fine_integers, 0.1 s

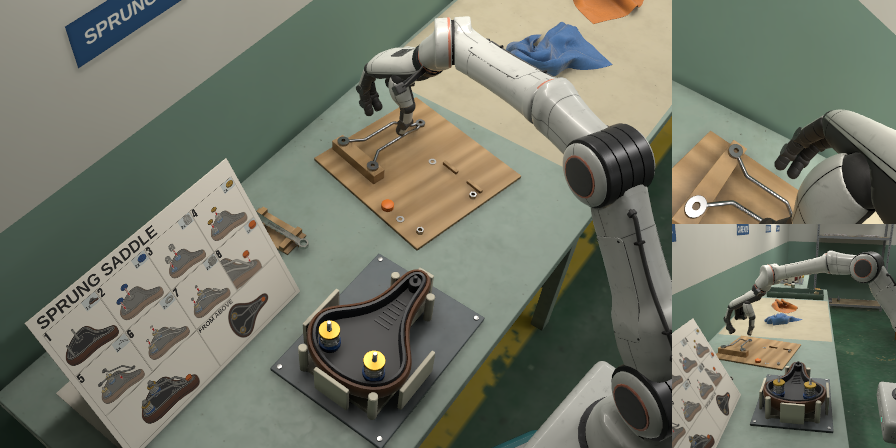R 800 -213 95, -1 0 -100, 99 -11 -1, 64, tips 21 24 177, 33 109 178, 9 109 178, -14 58 94, -31 55 85. Base. Camera 9 748 1256, 44 -45 -77, -72 -70 -1
79974,-21280,9501,-23311,-20977,27,6421,2123,2373,17694,3344,10911,17804,868,10937,17788,-1401,5753,9355,-3059,5539,8510,0,0,0

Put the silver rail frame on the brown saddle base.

80075,-21185,9458,-23325,-20991,31,6408,2124,2372,17693,3344,10892,17803,872,10928,17792,-1409,5765,9317,-3006,5575,8505,-20,2,0
